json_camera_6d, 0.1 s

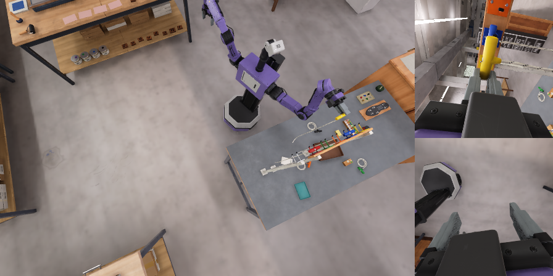R 6 -1032 1514, 1 27 96, -69 -70 20, 94. L 828 -149 1038, 46 86 -22, 1 25 97, 16. Base. Camera 1635, -1 -27 -96
{"right": {"position": [0.006, -1.032, 1.514], "rotation": [-0.726, 0.664, -0.180, -0.688, -0.698, 0.198], "gripper": 0.094}, "left": {"position": [0.828, -0.149, 1.038], "rotation": [-0.890, 0.444, -0.106, 0.007, 0.245, 0.969], "gripper": 0.016}, "base": [0.000, 0.000, 0.000]}

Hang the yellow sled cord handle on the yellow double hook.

{"right": {"position": [0.006, -1.032, 1.514], "rotation": [-0.725, 0.664, -0.180, -0.688, -0.698, 0.198], "gripper": 0.094}, "left": {"position": [0.896, -0.137, 1.025], "rotation": [-0.905, 0.412, -0.103, -0.016, 0.209, 0.978], "gripper": 0.000}, "base": [0.000, 0.000, 0.000]}
